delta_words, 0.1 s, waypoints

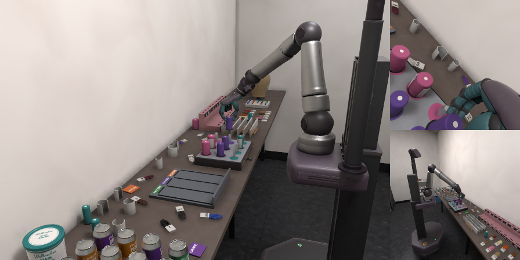R 159 471 1524, 0 100 1, -99 0 10, 25, tips 15 26 124, 24 66 125, 6 65 126, -10 43 56, -22 42 51. Base. Camera 642, -1 33 94, 100 3 0

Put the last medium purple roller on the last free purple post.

R right 4 down 5 near 3 ccw 1 close 14t501514497i499494499m500492497r500499500l501500500 B500500500
